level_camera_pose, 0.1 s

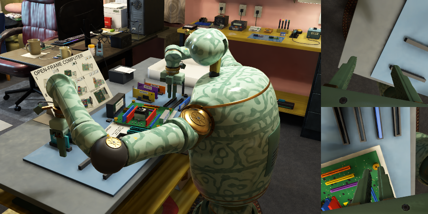R 67 662 1485, 0 100 0, 91 0 -41, 13. L -286 592 908, 0 100 0, 32 0 95, 63. Base. Camera 1595, 1 44 90, 100 -2 0
R517665621500600500591500459013 L428648477500600500532500595063 B500500500

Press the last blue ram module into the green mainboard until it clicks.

R526669632501600500589499455013
